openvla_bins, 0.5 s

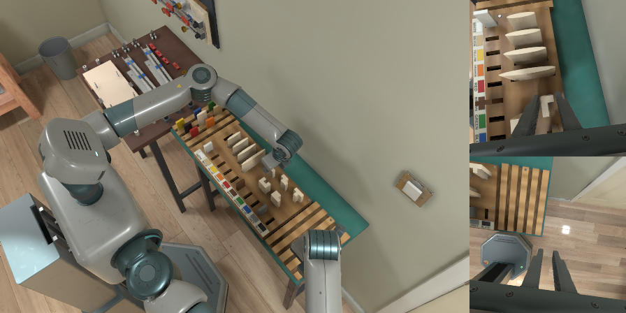R 206 333 998, 6 53 84, 59 66 -46, 21. L 135 39 1349, -12 30 95, 81 -53 27, 36. Base. Camera 1200, -6 -53 -84

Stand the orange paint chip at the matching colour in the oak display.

128 128 128 128 128 128 41 114 98 104 127 136 139 71 128 128 128
